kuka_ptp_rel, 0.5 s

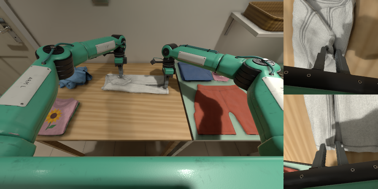R joints 80 26 -94 72 99 -93 -43, 627 -154 36, -35 1 -94, 94 -1 -35, 22. L joints 86 10 -107 41 -70 92 119, 719 139 41, -34 0 -94, 94 0 -34, 22. Torso joints 570. Base. Head 0 53. Camera 131 0 592, 60 0 -80, 0 -100 0

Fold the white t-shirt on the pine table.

R: PTP_REL {A1 1.93, A2 0.00, A3 1.47, A4 -0.02, A5 0.98, A6 -2.73, A7 0.34}
L: PTP_REL {A1 2.30, A2 -0.09, A3 0.69, A4 -0.32, A5 0.62, A6 2.55, A7 0.01}
